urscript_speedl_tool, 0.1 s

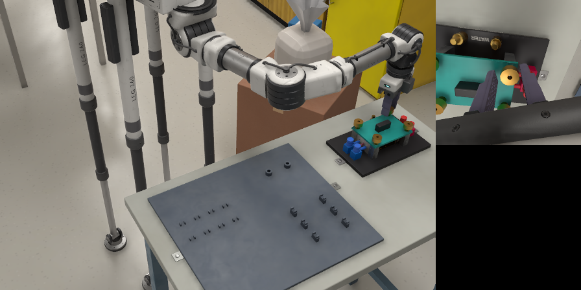R 481 956 1235, 0 100 0, 65 0 76, 33. Base. Camera 1038, 0 66 75, 100 0 0

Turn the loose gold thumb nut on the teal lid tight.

speedl(in_tool([0.000, 0.000, 0.000, 0.00, 0.02, -2.11]), a=5)
rq_move(177)
set_base([0.000, 0.000, 0.00])
